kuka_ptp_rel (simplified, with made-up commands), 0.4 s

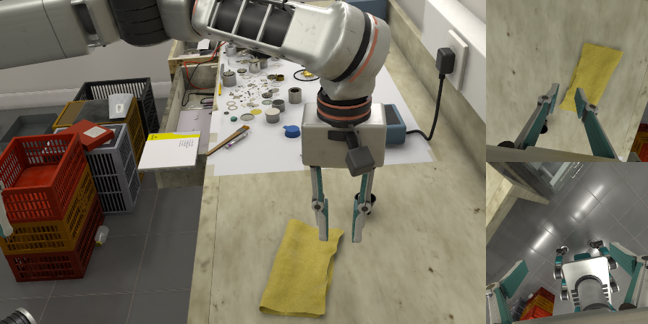R joints 127 3 -93 89 -101 107 -129, 492 58 195, 0 0 -100, 0 -100 0, 144. L joints 110 36 -100 45 133 -109 -19, 746 460 79, 0 0 -100, -89 -46 0, 33. Torso joints 179. Camera 1000 -33 559, -54 64 -55, 80 60 -8

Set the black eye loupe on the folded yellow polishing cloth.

L: PTP_REL {A1 1.32, A2 2.13, A3 -3.24, A4 -2.81, A5 2.00, A6 0.53, A7 24.77}
L: GRIP(48.8)
